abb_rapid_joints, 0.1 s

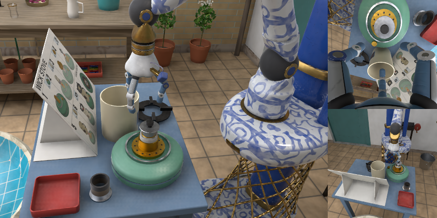R joints 9 17 -12 107 5 56 3, 459 -141 934, 0 0 -100, 89 -45 0, 91, tips 0 -52 147, 46 27 147, -47 27 147. Torso joints 464. Base. Camera 849 486 1424, -49 -65 -58, -83 56 7
MoveAbsJ [9.3,17.4,-12.2,106.7,4.6,56.4,3.3], vmax, fine, tool0;
g_MoveTo 90.7;
Set_thumb [0.0,-52.3,147.0];
Set_index [46.4,26.7,147.0];
Set_middle [-46.9,27.1,146.8];
Set_torso [463.9];
Set_base [0.0,0.0,0.0];

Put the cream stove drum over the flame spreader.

MoveAbsJ [14.6,20.6,-13.5,102.9,5.6,57.1,-3.5], vmax, fine, tool0;
g_MoveTo 122.7;
Set_thumb [0.0,-70.9,147.0];
Set_index [62.4,35.7,147.0];
Set_middle [-62.9,36.2,146.8];
Set_base [0.1,0.1,0.0];
